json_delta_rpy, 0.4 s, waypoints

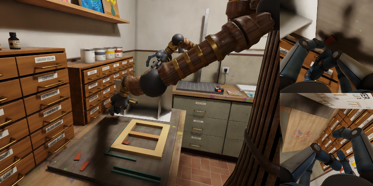R 586 -392 1207, 59 -17 -79, 76 -22 61, 6, tips 0 34 122, 35 0 179, 0 60 179, -35 0 179. L 794 -146 930, 41 -21 -88, -79 41 -47, 0, tips 0 -33 118, 20 0 178, 0 5 157, -20 0 179. Base. Camera 331 886 1423, 26 -92 -29, -96 -28 2

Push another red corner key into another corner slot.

{"right": {"position": {"x": 0.6, "y": 0.4, "z": -0.2}, "thumb": {"thumb_x": 0.0, "thumb_y": -0.1, "thumb_z": -0.3}, "index": {"index_x": 0.2, "index_y": 0.7, "index_z": -1.4}, "middle": {"middle_x": 0.0, "middle_y": 0.1, "middle_z": 0.2}, "ring": {"ring_x": -0.6, "ring_y": 0.6, "ring_z": -0.2}}, "left": {"position": {"x": -0.3, "y": 0.1, "z": -15.8}, "rotation": {"roll": 0.0, "pitch": -0.1, "yaw": 0.5}, "thumb": {"thumb_x": 0.0, "thumb_y": -2.0, "thumb_z": 3.5}, "index": {"index_x": 0.0, "index_y": 0.0, "index_z": -0.8}, "middle": {"middle_x": 0.0, "middle_y": 9.6, "middle_z": -7.6}, "ring": {"ring_x": -0.1, "ring_y": 0.0, "ring_z": 0.0}}, "base": {"forward": 0.7, "left": 0.4, "turn_left": 0.0}}
